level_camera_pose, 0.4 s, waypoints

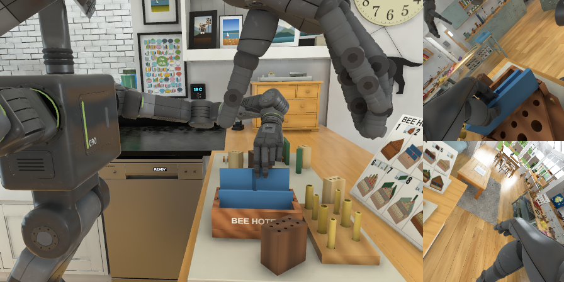R 70 39 251, 0 100 0, 95 0 -30, 96, tips 15 -12 123, 21 106 124, 4 106 125, -13 107 122, -28 104 102. L 131 268 750, -5 99 -16, 31 17 94, 3, tips 18 -41 124, 21 -61 126, 2 -57 125, -10 -40 66, -22 -39 60. Base. Camera 404, -1 23 97, 100 2 0
R517510313500600500595500470096t500500500i500500500m500500500r500500500l500500500 L533567437495599484531517594003t500500500i500500500m500500500r500500500l500500500 B500500500

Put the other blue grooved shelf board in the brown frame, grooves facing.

L533570437492598484531517594000t502466480i498518493m502515492r500499500
